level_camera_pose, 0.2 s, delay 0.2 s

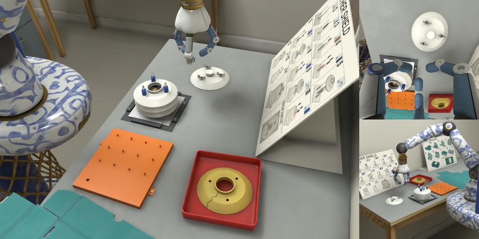R 10 499 767, 0 100 -1, 73 0 -69, 31, tips 0 -24 132, 20 12 133, -21 11 132. Base. Camera 614, -4 69 72, 100 6 0
R503625442500600499573500431031t500500500i500500500m500500500 B500500500

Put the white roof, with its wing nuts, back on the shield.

R514631454501600499593499463031
